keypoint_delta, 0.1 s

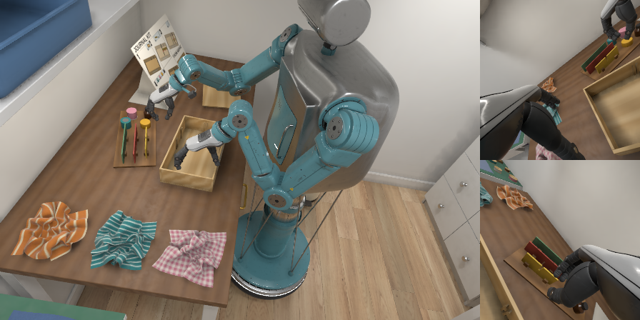R -194 716 915, 0 100 0, -98 0 -18, 22, tips 15 28 124, 21 64 125, 4 66 125. L -34 673 652, 1 100 0, 99 -1 15, 96, tips 15 12 123, 21 -106 124, 4 -106 125. Base. Camera 853, 10 70 71, 99 -14 0

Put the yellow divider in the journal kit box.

R482506493504500502495500500t499498501i500503500m500501501 L500500500
